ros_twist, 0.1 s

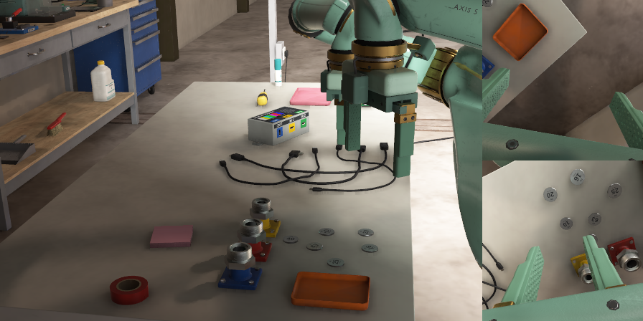R 414 -118 203, 0 0 -100, 69 72 0, 44. L 540 174 272, 0 0 -100, 0 100 0, 110. Camera 1031 935 582, -34 -88 -33, -93 37 -4

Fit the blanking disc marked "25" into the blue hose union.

right_twist: {linear: {x: 0.098, y: 0.136, z: -0.195}, angular: {x: 0.02, y: 0.01, z: -1.05}}
right_gripper: {position: 0.044}
left_twist: {linear: {x: 0.000, y: 0.000, z: 0.000}, angular: {x: 0.00, y: 0.00, z: 0.00}}
left_gripper: {position: 0.110}
